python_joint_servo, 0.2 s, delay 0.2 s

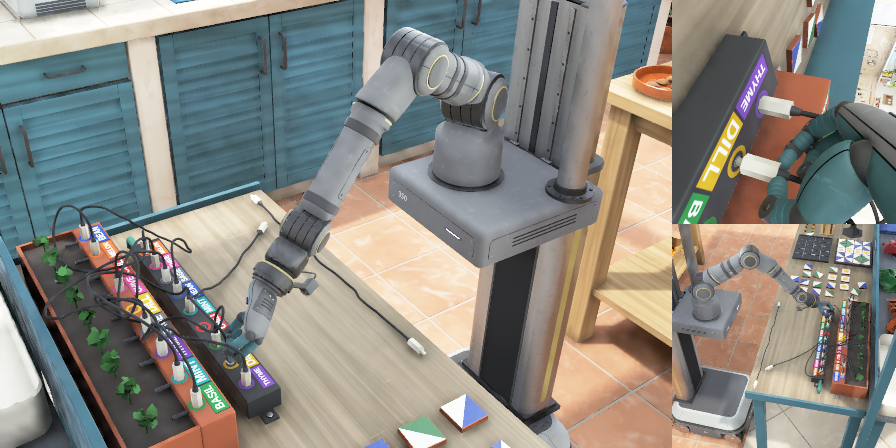R joints -24 51 -9 88 -16 -17 -40, 655 170 66, 66 -33 -68, 45 89 0, 1, tips 13 29 90, 16 49 92, 6 37 61. Torso joints 575. Base. Camera 954 982 841, -44 -72 -54, -85 52 0
arm.servo_j([-0.418, 0.894, -0.162, 1.541, -0.287, -0.302, -0.692])
arm.gripper.move(0.001)
arm.move_thumb(0.013, 0.029, 0.090)
arm.move_index(0.016, 0.049, 0.092)
arm.move_middle(0.006, 0.037, 0.061)
torso.move(0.575)
base.move(0.000, 0.000, 0.000)

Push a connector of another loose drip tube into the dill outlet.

arm.servo_j([-0.415, 0.941, -0.165, 1.526, -0.281, -0.326, -0.693])
arm.gripper.move(0.000)
arm.move_thumb(0.016, 0.043, 0.083)
arm.move_index(0.018, 0.033, 0.082)
arm.move_middle(0.006, 0.037, 0.057)
